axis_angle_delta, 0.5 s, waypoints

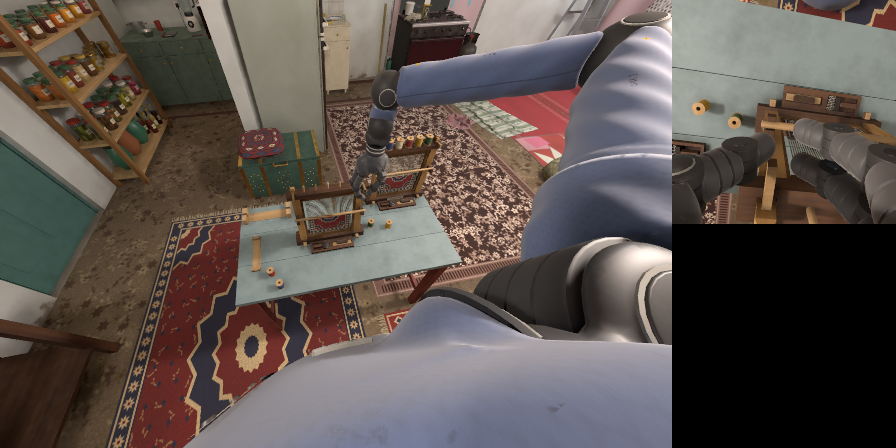R 634 -379 379, 0 7 -100, 12 99 7, 13, tips 0 -18 177, 15 17 178, -15 17 179. Base. Head -23 53. Camera 123 -39 996, 54 -23 -81, -40 -92 0

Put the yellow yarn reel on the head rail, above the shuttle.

position: 0.9 1.0 -0.5; rotation: -0.52 0.06 -0.85 0.9; gripper: 1.3; thumb: 0.0 0.0 0.0; index: 0.0 -0.1 0.0; middle: 0.0 0.0 0.0
base: 0.0 0.0 0.0
head: 0.1 0.0
